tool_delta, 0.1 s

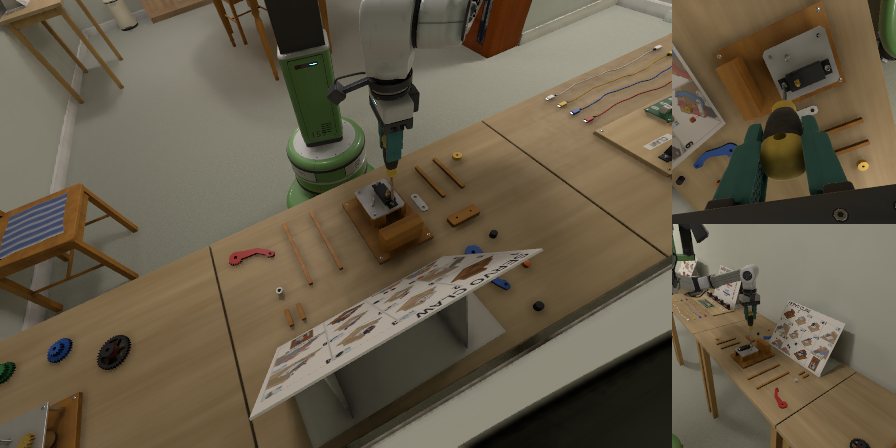R 44 407 458, 0 100 0, -21 0 98, 31. Base. Camera 648, -13 81 57, 99 15 0

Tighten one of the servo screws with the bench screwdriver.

R501498500500500443491 B500500500
